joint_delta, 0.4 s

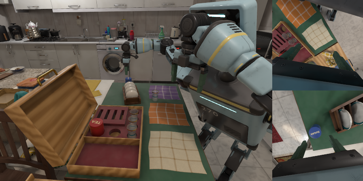R joints 82 126 -62 79 113 -86 -1, 179 -765 936, 0 -2 -100, 65 76 -2, 75. L joints 154 -2 -65 81 -61 115 -84, 361 -56 1137, 0 0 -100, 0 100 0, 110. Torso joints 288. Base. Camera 827 260 1386, -52 -72 -46, -81 59 -1

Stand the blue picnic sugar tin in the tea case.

R519506466499504510482500 B500500500
